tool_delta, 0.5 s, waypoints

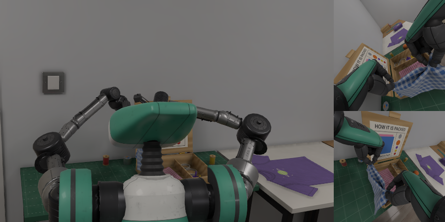R -8 542 1352, -26 97 -1, 49 15 86, 0, tips 15 41 123, 16 57 124, 7 44 63, -11 42 56, -22 42 51. L -58 538 1466, 18 98 5, -85 18 -49, 0, tips 14 -34 125, 17 -47 124, 7 -45 63, -10 -43 56, -22 -42 51. Base. Camera 1502, 2 28 96, 100 -8 0

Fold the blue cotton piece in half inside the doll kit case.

R458542548502498505500t500503499i500497499m500500500r500500500l501499500 L504454572504493511500t502487496i502511496m500500500r500499499l500500500 B500500500
